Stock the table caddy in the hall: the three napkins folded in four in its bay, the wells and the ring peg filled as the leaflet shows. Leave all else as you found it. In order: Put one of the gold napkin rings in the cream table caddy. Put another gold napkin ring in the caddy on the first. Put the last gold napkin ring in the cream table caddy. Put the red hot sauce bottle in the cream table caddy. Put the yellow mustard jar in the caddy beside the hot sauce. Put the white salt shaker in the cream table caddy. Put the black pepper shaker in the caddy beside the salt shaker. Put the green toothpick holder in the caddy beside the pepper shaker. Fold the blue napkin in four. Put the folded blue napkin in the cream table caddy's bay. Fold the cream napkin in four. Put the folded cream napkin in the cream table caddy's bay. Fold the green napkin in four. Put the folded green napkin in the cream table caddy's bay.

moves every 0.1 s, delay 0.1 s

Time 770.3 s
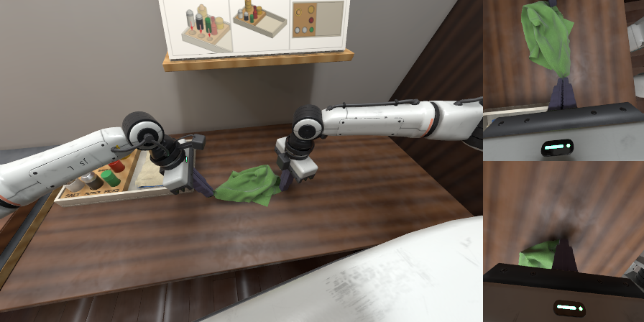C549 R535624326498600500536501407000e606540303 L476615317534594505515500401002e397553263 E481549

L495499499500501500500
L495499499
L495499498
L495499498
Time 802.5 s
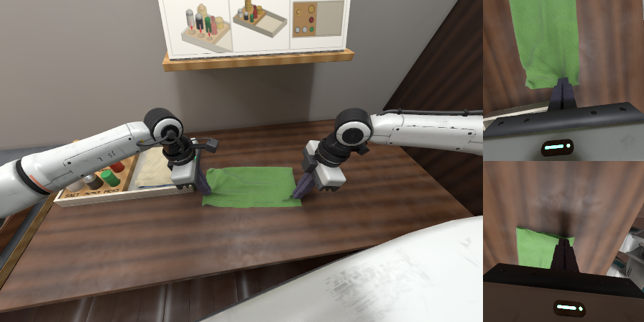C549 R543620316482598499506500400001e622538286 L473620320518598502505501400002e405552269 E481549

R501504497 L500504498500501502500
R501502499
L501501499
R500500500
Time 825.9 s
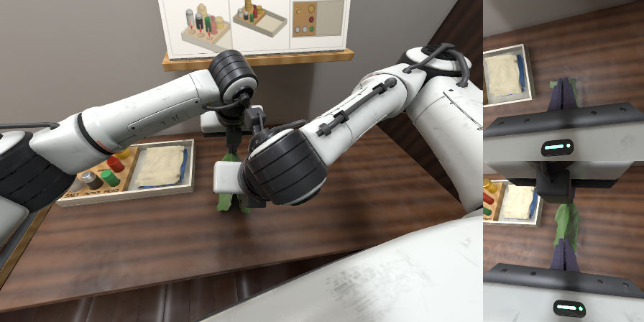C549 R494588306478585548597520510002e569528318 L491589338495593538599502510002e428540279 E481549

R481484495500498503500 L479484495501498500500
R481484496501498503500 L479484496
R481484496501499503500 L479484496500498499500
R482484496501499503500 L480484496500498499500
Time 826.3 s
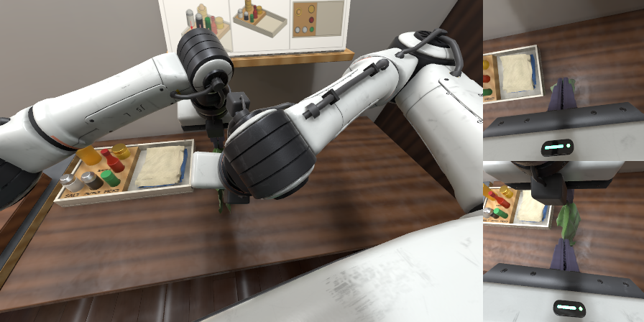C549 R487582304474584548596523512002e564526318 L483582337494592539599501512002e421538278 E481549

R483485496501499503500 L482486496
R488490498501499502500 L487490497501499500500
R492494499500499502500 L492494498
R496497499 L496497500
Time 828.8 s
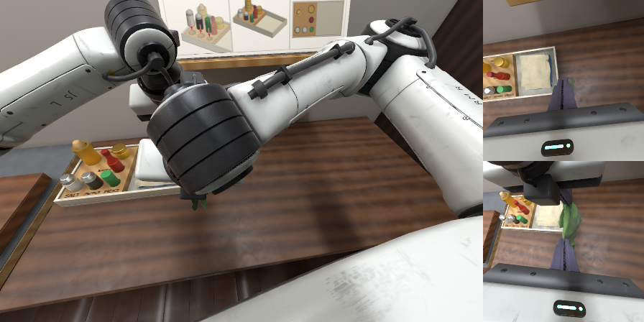C549 R470575303467581549594530514002e551523318 L465575335494591540599501515002e408536273 E481549

R469498500500500503500 L469498500499499501500
R469498499500500503500 L469498501
R469498500500500504500 L469498501500500502500
R469499500500500504500 L469499500
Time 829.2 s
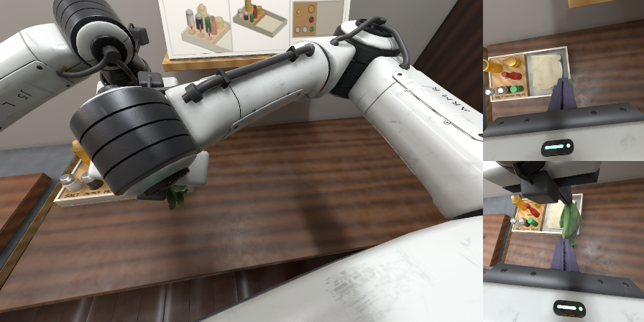C549 R456574303464580549593534513002e541523316 L451574335492592539599502515002e400536267 E481549

R469499500500499504500 L469499500
R469499500501499504500e481498493 L469499500500500501500
R471499503501500503500e482498493 L470498503
R473498506500500503500 L472498506500499502500
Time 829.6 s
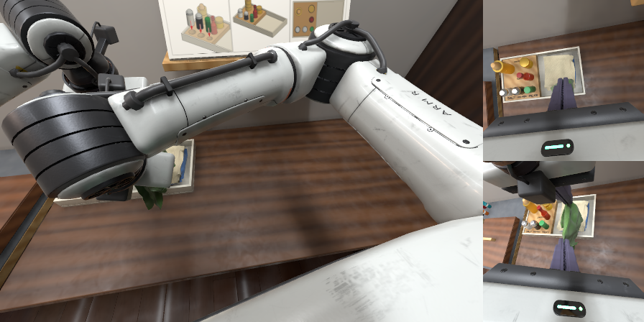C549 R442574303460577549591538514002e532523314 L437573335491591540599503515002e392536261 E481549

R475499511500500503500 L476500511
R478500515501500504500 L478501516501500502500
R480500518 L479500518501500503500
R481500520501500503500 L480500519
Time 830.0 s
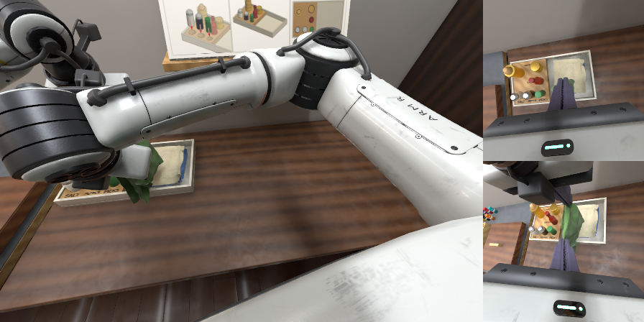C549 R432573309457576550590542513002e527525312 L427573341488591540599506515002e389536259 E481549

R481500520501501503500 L481500520500500502500
R481501520501501503500e493503497 L481500521501500503500
R481501520501500503500e496501498 L482501520501500504500
R483501519501500503500 L484501519501500503500
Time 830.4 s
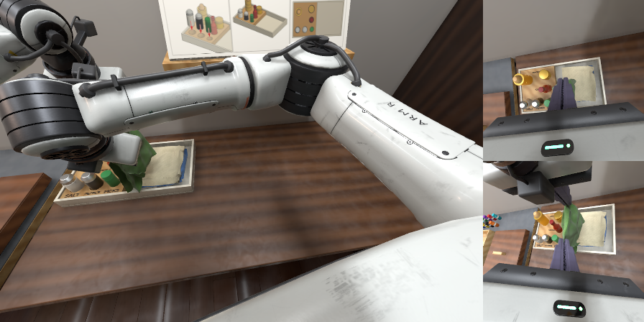C549 R423574318455573551588545513002e524526311 L418573350485591540598510515002e391535261 E481549

R486502518501501503500 L486502519501500504500
R488503517502501503500 L487503518501500505500
R490504514502501503500 L489504514501500505500
R491506511502501503500 L491505511501500505500
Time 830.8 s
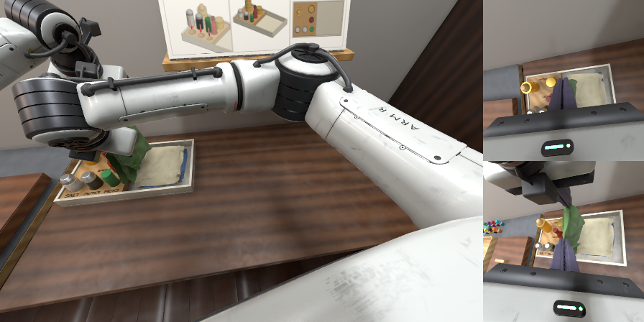C549 R417575326453571553587548513002e521528310 L412575358480589540598516515002e395533264 E481549

R492508507502501503500 L492508507500500505500
R493510502 L494511503500500504500
R497512500500500501500 L497513501500500503500
R501513500 L500514500
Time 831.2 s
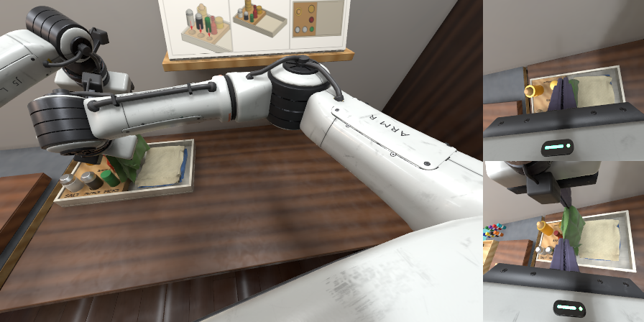C549 R414579329452568555585550512002e520531309 L409579361474588540596522515002e397534266 E481549

R505513501e505504503 L505513501501501499500
R509511501500500499500 L509511501501501498500
R511510502500499498500 L511510501501500497500
R513510502499499497500 L513510502501500497500
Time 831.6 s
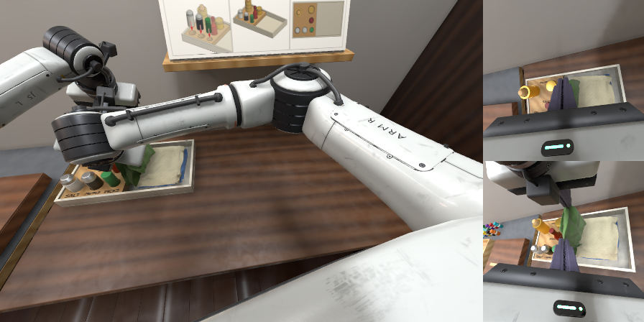C549 R417584329452568555586550513002e521534310 L411584361475588541597521515002e397537266 E481549

R513510502 L513509502501500497500
R512510502500500498500 L513509502501500496500
R512510502500500497500 L512510502501500496500
R512510502500501497500 L512511502501500496500
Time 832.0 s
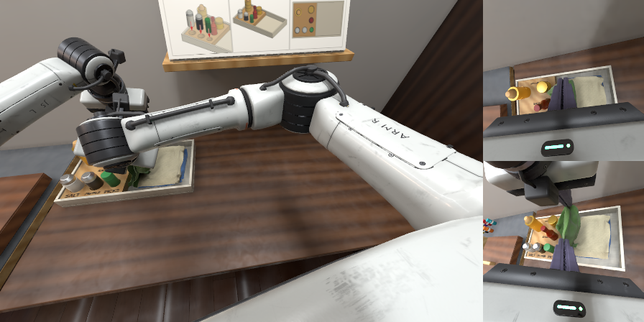C549 R422589330454570554587547513002e525536312 L417589362480588543598515515002e398540266 E481549

R512510502500501498500 L512511502501500496500
R512510502500500498500e507501503 L512511502501500497500
R512511502500500498500e507500503 L511510502501500497500
R511511502500500498500 L511511502500500497500
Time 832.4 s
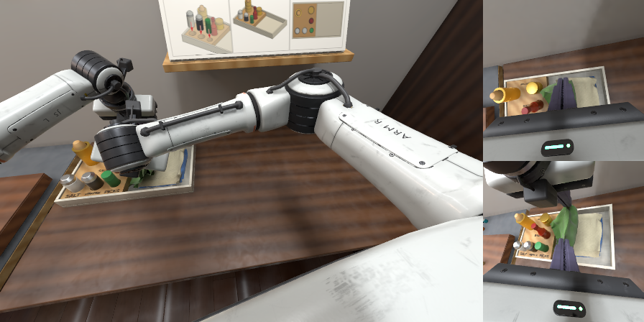C549 R427594331457572555589544513002e528537313 L422594363484589544598510515002e399543266 E481549

R511511501500499497500 L511512501500500496500
R511512502500499497500 L511511501501500497500
R511512502500500497500 L511511502501500497500
R511511501500500497500 L511512502501500497500
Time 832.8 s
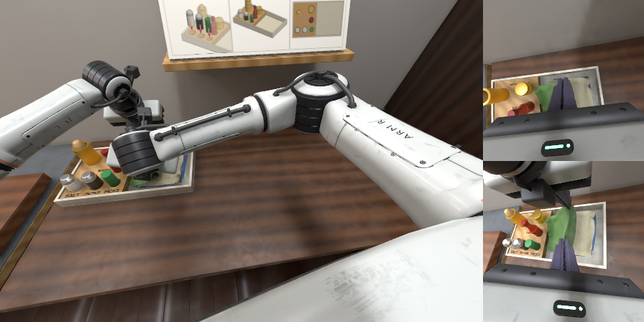C549 R432599331459574554591540514002e532538314 L427598363489589544599505515002e400546267 E481549

R511511502500500498500 L510512501500500497500
R511512502500500498500 L511511502500500497500
R510512501499500497500 L511511502
R510511501499500496500 L511512501501500499500
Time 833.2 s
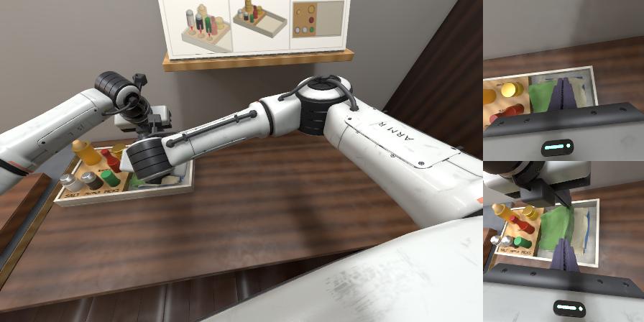C549 R437604332462575554592537514002e534540315 L432604364493589544599500515002e402549267 E481549

R511511502500500496500e503499501 L510511502
R511511502500500497500e503500501 L510511502500500499500
R510511502500500497500e504502501 L510512501
R510512502500499496500e504503501 L510512501
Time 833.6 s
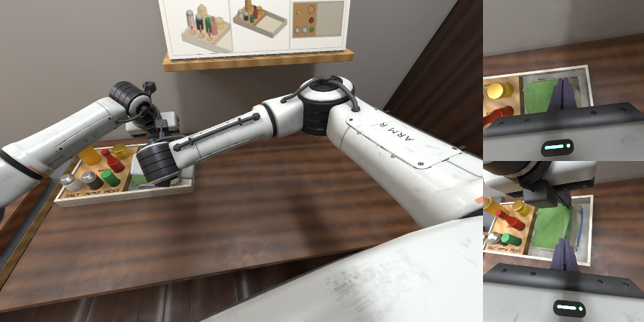C549 R442609333466577554594532513002e536540316 L437609365494589545599499515002e405551268 E481549

R509511502500499496500e503501501 L510510502
R509509501500500497500 L509509502
R507506501500501497500 L506507501
R504505500 L504505500
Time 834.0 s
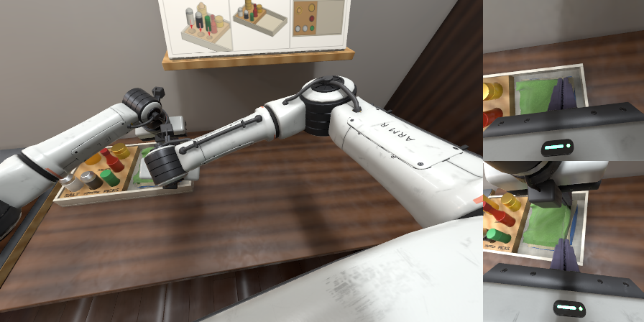C549 R446613333470579554595527514002e537541316 L441613365494589545599499515002e408554270 E481549

R502503500500500499500 L502503500500500499500
hold
hold
hold
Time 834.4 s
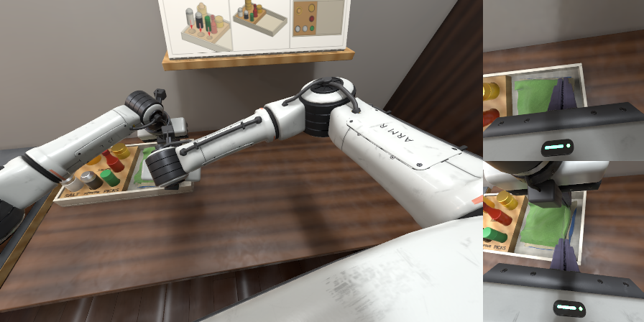C549 R447614333471579553596526514002e537541316 L441613365495589545599498515002e408554270 E481549

R500500500501500500510 L501500500500500500510
R501500500501500500511 L502500500500500500511
R502500500 L503500501
R502500501500500500510 L502500501500500500516
R502500501 L501500500
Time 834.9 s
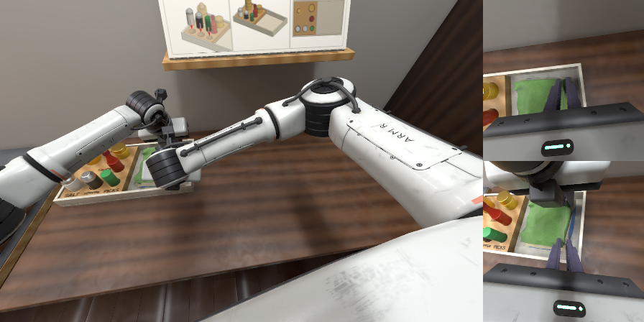C549 R447614334471579554596526514013e537541316 L442614366495589545599498515013e409554270 E481549

R502500500 L501500500
L501500500
hold
hold
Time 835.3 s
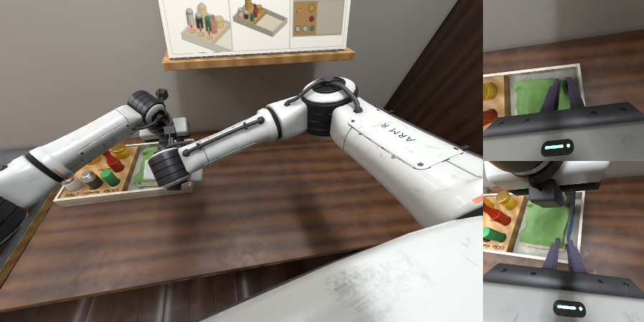C549 R448614334471579554596526514020e538541316 L443614366494589545599498515020e409554270 E481549

R501498498 L500498499
R502495496 L500496498500501499500
R503491494499500500500 L500492495501501497500
R504488491 L501489493501500496500
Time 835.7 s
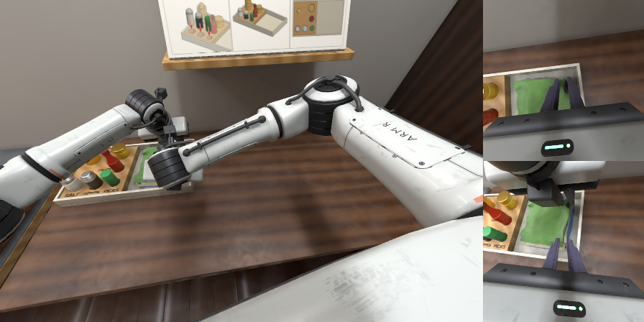C549 R449612332471579554596526514020e538541316 L443612365496589545599497515020e408554270 E481549

R506486489 L499488492501500496500
R509486489 L498487492500500496500
R510486489499500499500 L496487490499500496500
R511486489e507489502 L494485490
